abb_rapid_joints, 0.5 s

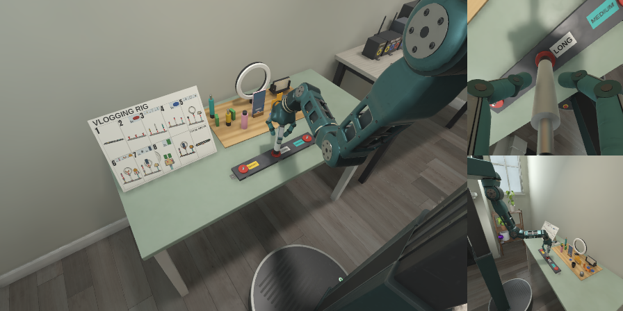R joints 38 11 81 29 -64 131, 436 -218 129, 0 0 -100, -100 -8 0, 39, tips 0 -28 153, 24 14 152, -25 14 152. Torso joints 838. Base. Camera 61 434 846, 46 -47 -76, -72 -70 0
MoveAbsJ [38.1,11.1,81.1,29.1,-63.8,130.8], vmax, fine, tool0;
g_MoveTo 38.9;
Set_thumb [0.0,-27.6,152.6];
Set_index [23.7,13.7,152.4];
Set_middle [-24.5,14.2,152.3];
Set_torso [838.3];
Set_base [0.0,0.0,0.0];

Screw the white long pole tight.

MoveAbsJ [41.0,24.6,60.6,38.5,-96.2,74.9], vmax, fine, tool0;
g_MoveTo 39.0;
Set_thumb [0.0,-28.1,152.2];
Set_index [24.0,13.4,152.3];
Set_middle [-24.4,14.2,152.2];
